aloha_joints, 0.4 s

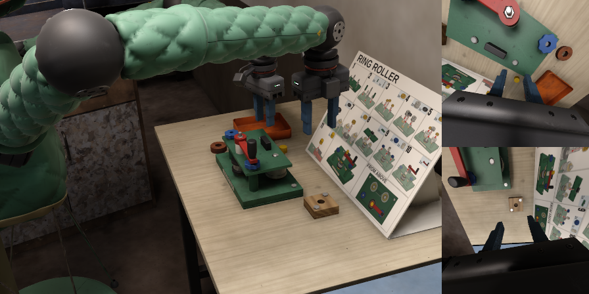R joints -28 126 28 101 120 -79 109, 724 -489 210, -1 1 -100, 99 12 -1, 50. L joints 101 5 -89 90 -79 91 -80, 692 -249 133, -1 0 -100, -25 97 0, 36. Torso joints 457. Camera 255 -1399 700, 23 86 -46, 95 -30 -8
[1.759, 0.083, -1.561, 1.562, -1.387, 1.588, -1.403, 0.32, -0.493, 2.195, 0.485, 1.770, 2.092, -1.379, 1.905, 0.46, 0.457]

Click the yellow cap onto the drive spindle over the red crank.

[1.718, 0.130, -1.623, 1.501, -1.429, 1.536, -1.309, 0.32, -0.493, 2.194, 0.484, 1.771, 2.091, -1.379, 1.904, 0.46, 0.458]
